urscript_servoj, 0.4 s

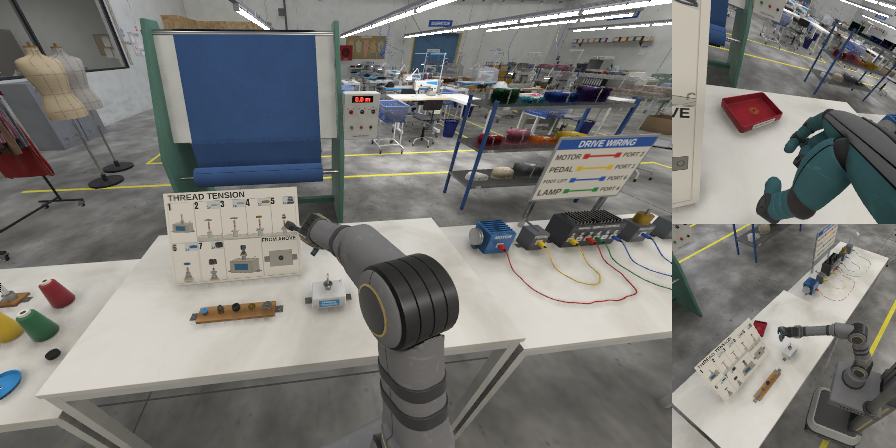R joints 12 16 14 100 133 -35 -83, 585 -46 139, 32 18 -93, 55 -84 3, 19, tips 14 17 91, 14 61 92, 5 37 62. Torso joints 526. Base. Camera 21 126 636, 77 -30 -57, -37 -93 0
servoj([0.2032, 0.2793, 0.2398, 1.7415, 2.3157, -0.6135, -1.4534])
rq_move(193)
set_thumb([0.014, 0.017, 0.091])
set_index([0.014, 0.061, 0.092])
set_middle([0.005, 0.037, 0.062])
set_torso([0.526])
set_base([0.000, 0.000, 0.0000])

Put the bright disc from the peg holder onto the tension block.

servoj([-0.0042, 0.2906, 0.3416, 1.7465, 2.2555, -0.9222, -1.3295])
set_thumb([0.013, 0.017, 0.091])
